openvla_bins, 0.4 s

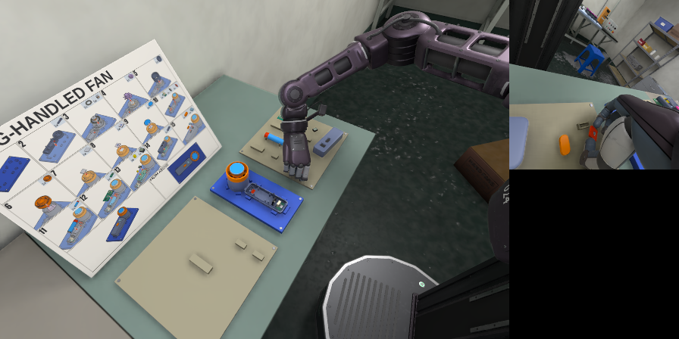R 116 10 699, 2 64 77, 10 76 -64, 9, tips 14 24 91, 15 55 92, 6 37 63, -8 33 55, -18 33 50. Base. Camera 561, -2 -61 -79

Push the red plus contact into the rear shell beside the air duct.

128 128 128 128 128 128 10 128 127 128 128 126 128 128 128 128 128 128 128 128 128 128 128 128 128
